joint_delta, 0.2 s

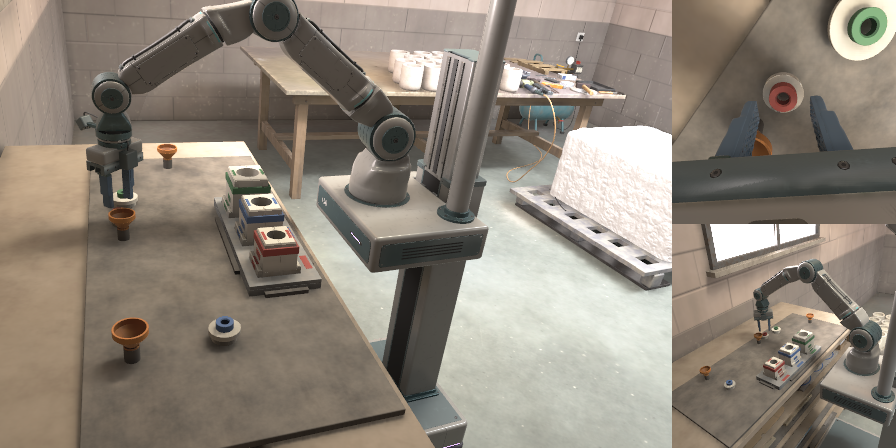R joints 6 44 4 80 -4 56 46, 664 -32 77, 1 0 -100, -73 -68 0, 46. Torso joints 528. Base. Camera 698 1131 614, -38 -81 -45, -92 38 10

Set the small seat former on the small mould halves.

R498507499501500492501500 B500500500
